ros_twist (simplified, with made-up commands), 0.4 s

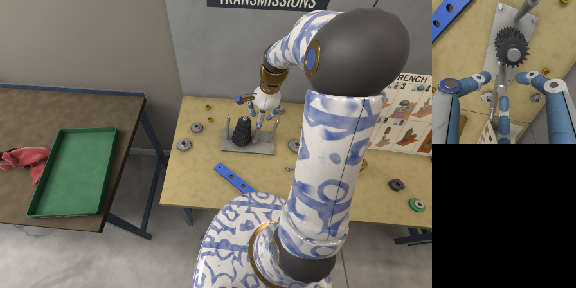R 483 57 850, -1 0 -100, 98 -19 -1, 45, tips 0 -31 147, 26 15 146, -26 16 147. Base. Camera 7 159 1453, 50 6 -86, 12 -99 0

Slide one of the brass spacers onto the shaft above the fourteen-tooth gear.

twist: {linear: {x: -0.001, y: 0.001, z: 0.102}, angular: {x: 0.00, y: 0.00, z: 0.00}}
gripper: {position: 0.047}
thumb: {thumb_x: 0.000, thumb_y: 0.000, thumb_z: 0.000}
index: {index_x: 0.000, index_y: 0.000, index_z: 0.000}
middle: {middle_x: 0.000, middle_y: 0.000, middle_z: 0.000}
cmd_vel: {linear: {x: 0.000, y: 0.000}, angular: {z: 0.000}}
